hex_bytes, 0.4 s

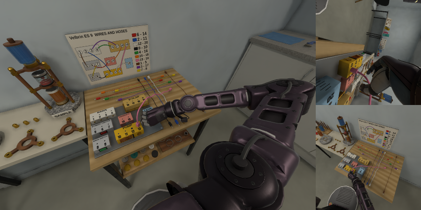R -57 414 313, -64 54 55, -65 0 -76, 17, tips 12 18 104, 13 60 105, 5 36 62, -8 34 55, -18 33 50. Base. Head -39 47. Camera 531, 0 73 69, 100 0 0

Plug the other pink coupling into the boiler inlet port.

7345698A3AC18469BDC7A800800800800800800800800800800800800800800800800800800800800
